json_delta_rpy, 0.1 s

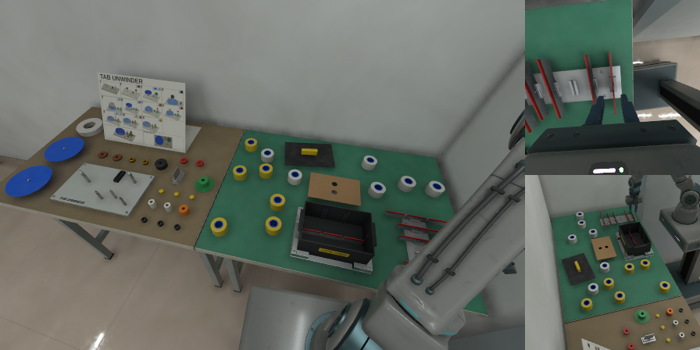R 299 -280 869, 0 1 -100, -100 6 0, 30. Base. Camera 0 163 1571, 64 11 -76, 17 -99 0

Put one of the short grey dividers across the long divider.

{"arm": {"position": {"x": -1.2, "y": 1.3, "z": -3.1}, "rotation": {"roll": -0.2, "pitch": 0.0, "yaw": 0.0}}}
